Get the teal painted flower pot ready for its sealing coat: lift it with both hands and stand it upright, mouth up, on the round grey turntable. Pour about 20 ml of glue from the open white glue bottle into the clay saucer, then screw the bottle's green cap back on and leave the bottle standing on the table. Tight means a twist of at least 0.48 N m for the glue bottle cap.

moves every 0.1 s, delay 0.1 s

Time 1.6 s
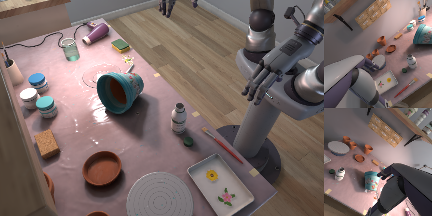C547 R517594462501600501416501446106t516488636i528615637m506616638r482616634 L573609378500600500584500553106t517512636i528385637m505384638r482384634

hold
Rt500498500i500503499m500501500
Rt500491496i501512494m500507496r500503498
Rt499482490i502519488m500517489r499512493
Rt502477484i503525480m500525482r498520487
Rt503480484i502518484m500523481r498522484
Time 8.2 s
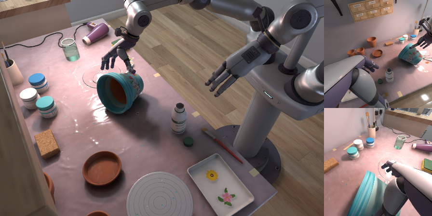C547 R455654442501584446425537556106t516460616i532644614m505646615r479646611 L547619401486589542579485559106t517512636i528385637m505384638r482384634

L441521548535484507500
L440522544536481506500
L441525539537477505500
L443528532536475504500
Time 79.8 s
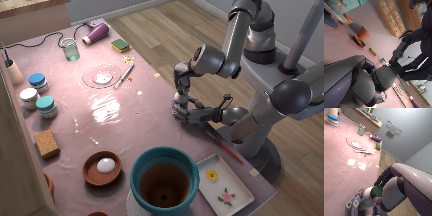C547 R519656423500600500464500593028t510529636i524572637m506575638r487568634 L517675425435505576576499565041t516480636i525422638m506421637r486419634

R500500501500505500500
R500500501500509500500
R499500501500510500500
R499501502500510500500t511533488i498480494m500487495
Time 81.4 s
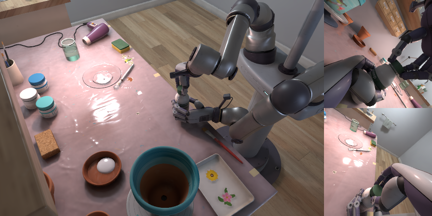C547 R519656423501600499475501597028t516529636i524574638m506574638r487568634 L517675425435505576576499565034t517474635i525423638m505425636r486421633

hold
hold
Rt512532489i498481493
R499501502501503501500t506516496i499491497m500494498
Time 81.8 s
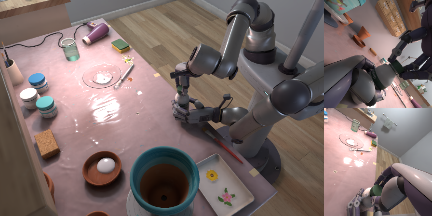C547 R520656422501600499474502597028t516529636i524574638m506574638r487568634 L517675425435505575576499566034t517474635i525423638m506425636r486421633

R499501503502504501500t500499500i500501500m500501500
R499501503r500501500
R499501502501501500500t502499500i500502500m500502500r500502500
R500501500t502499500i500503500m500502500r500503500 Lt503469491i498521494m500508498r500503500
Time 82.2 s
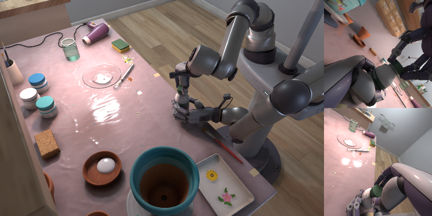C547 R519656423500600500477500597032t514526637i525574638m506576639r487568634 L517675425434505575575499566034t516474635i525423638m505425636r486422633

R500501499500497500500t502498500i500504500m500504500r500504500
R500501499500483500500t502493500i501508500m500508500r499514500
R500500499500468500500t502492500r499514500 Li498522494m500509498r500504499
R501499499500459500500m500504499
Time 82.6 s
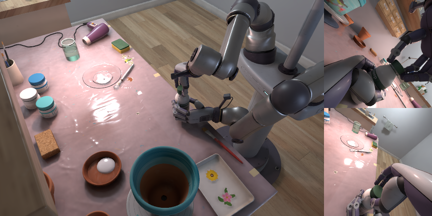C547 R519657423500600500467500594040t516523637i525579638m505580639r486574634 L517675424434505575575499566033t516474635i525423638m506426637r486422633

R501499499500453501500t500498500
R501499499500451501500t500501500
R501500499500449500500 Lt504467490i498522494m500509497
R501500499500448500500t500506500i499494500m500495500r500495500
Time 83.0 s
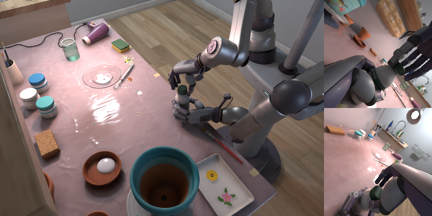C547 R519656423500600501415499553049t517518637i525584638m506584638r485585634 L517675424434505575575499566033t516475636i525424638m505426637r486423633

R501499500499448500500
R502500501499458499500t500505500i499494500r500495500
R501500501499479499500t500504500i499494500m500495500r500494500
Rt500504500i499494500m500495500r500494500
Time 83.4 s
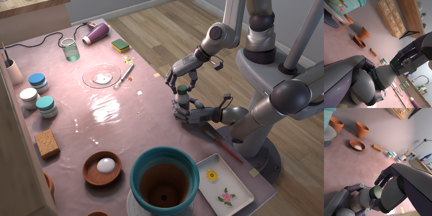C547 R520657423500600501401500483039t517523637i525578638m505579638r486580634 L517675424434505575575499566033t516475636i525424638m506427637r486423633

Ri499494500r501494500
Rt500499500i499494500m500495500r501494500
Ri500499499m500495500r501494500
R500500500t500501500i500497499m500501500r501494500
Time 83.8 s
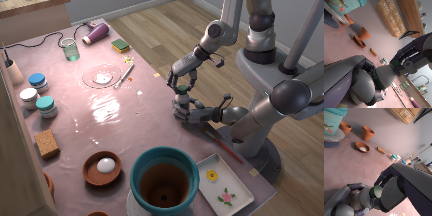C547 R520656423500600500402500479033t517524637i524573639m506574638r486573634 L517675424434505575575499566033t516475636i525424638m505427637r486423633

Rt501514498i499492498m500498499
Rt502525494i499485496m500495497
Rt502526493i499484495m500493497
Rt502525493i499482494m500492497r500499500
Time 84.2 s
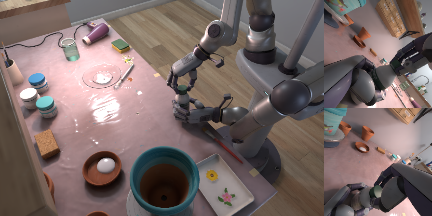C547 R520656423500600500402500479030t517526637i524572638m506573638r487567634 L517675424434505575575500566033t516475636i525424638m506427637r486423633

Rt502525493
R499500500500511500500t502526492i498481494m500491497
R499500500500530500500
R499500500500543500500t504529491i498481493
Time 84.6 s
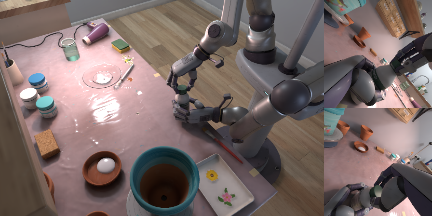C547 R519656423501600500401500485029t515527637i524571638m505573638r487566634 L517675424434505575575499566033t516475636i525424638m506427637r486423633

R500500501501548500500t509532490i498480493m500489496
R501500501501541500500t515534489i498480493m500487495
R501500501501528500500t521534489i499482493r500495498
R500500500500490500500t522534489i499485494m500485494r501493497 L500500500500500500500
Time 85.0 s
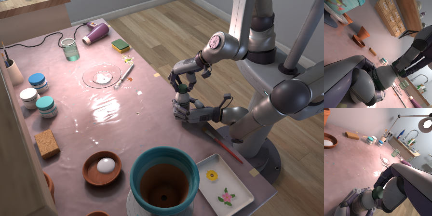C547 R519656423500600499411501546026t504528635i524566637m506575638r487567634 L518674425435505576576500565033t514475636i525425638m506427637r486423633

Rt523534488
R500500502
Rt518535488i499483494m500486495r500498499
hold
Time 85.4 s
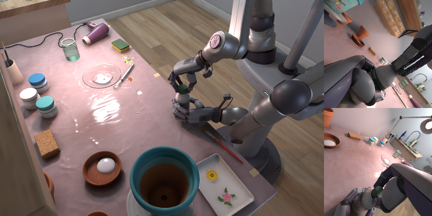C547 R519656422501600499407501538027t510527636i524567638m505574638r487564633 L518675425436505576577500564032t515475636i525424638m505427637r486423633

hold
Rt518535487i498482493
hold
R499500500500504500500t519535487
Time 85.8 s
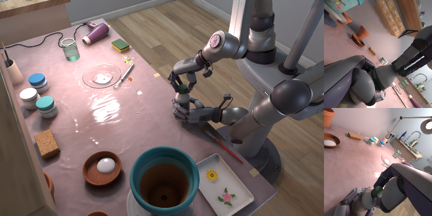C547 R519656423501600499407501537027t511527636i524568638m505574638r487564633 L518675425436505577577500564032t515475636i525424638m505427637r486423633

R499500500500507500500
R499500501500510500500
R499500501500511500500
R499500501501510501500
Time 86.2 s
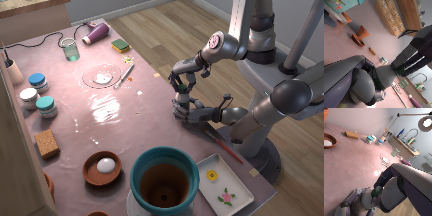C547 R519656423501600499410502544027t513527636i524567638m505574638r487565633 L518675425436505577577500564032t515474636i525424638m505427637r486423633

R499500501501507501500t501536487i498479492r500498500 Li498523493m500507497
R499501501501505501500
R498500501501505501500
R498500501501504500500m500486495r500496499
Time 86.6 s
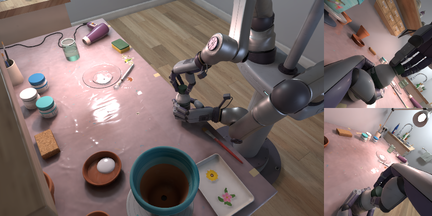C547 R519656423501600499415501552027t515527636i524568638m506574639r487564633 L517675425436505576577500564024t516468634i525425638m505430636r486425633

R499501502501504500500
R499501502501505501500
R498500501501507501500t508536487r500495498
R498500502501509501500
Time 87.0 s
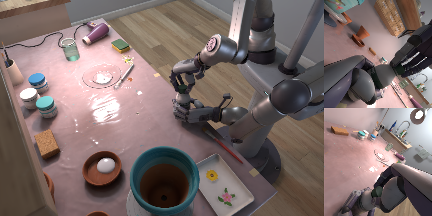C547 R519656423501600499418502557027t513527636i524567638m505574639r487565634 L517675426435506576576500565024t516468634i525425638m505430636r486425633

R498501502501510501500
R498501502501510501500t511536488i498481493r500494497
R499500502501510501500t513537487
R499500502501510500500
